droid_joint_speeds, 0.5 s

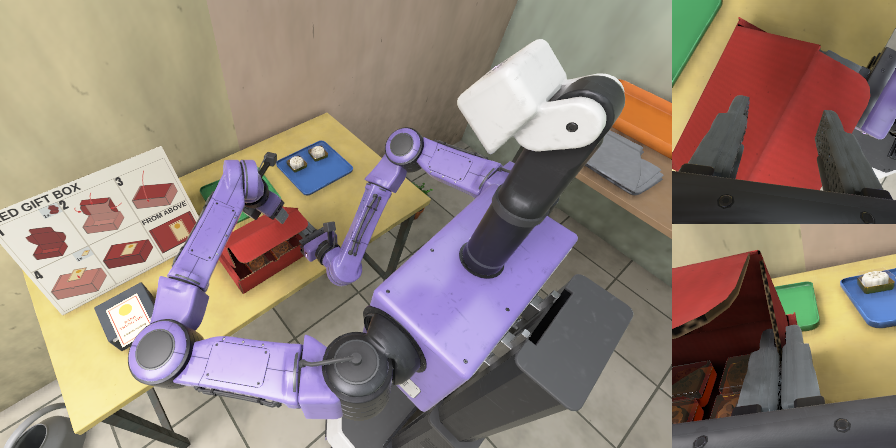R joints 86 1 49 102 -42 131 85, 509 2 107, 99 -10 -12, -10 -99 -1, 6. L joints 81 45 104 106 63 90 -44, 513 79 221, 14 -38 -92, -97 -23 -5, 54. Torso joints 755. Base. Camera 7 381 940, 41 -44 -80, -69 -72 4

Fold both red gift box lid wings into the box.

[0.00, 0.00, 0.00, 0.00, 0.00, 0.00, 0.00, 0.99, 0.14, -0.38, -0.25, -0.46, 0.17, 0.35, -0.66, 0.42, 0.000, 0.000, 0.000, 0.000]
